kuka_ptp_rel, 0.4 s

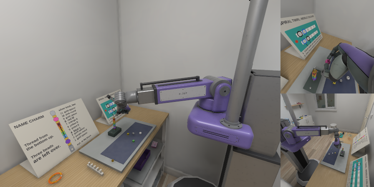R joints -34 84 73 -44 -86 133, 613 199 965, 43 2 -90, 5 -100 1, 1, tips 18 32 104, 18 61 104, 7 34 82, -8 30 74, -17 32 66. Torso joints 701. Camera 37 866 1398, 49 -82 -30, -86 -51 0

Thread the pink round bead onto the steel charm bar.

PTP_REL {A1 -1.49, A2 1.82, A3 21.0, A4 0.13, A5 -2.27, A6 -0.39}
GRIP(0.5)
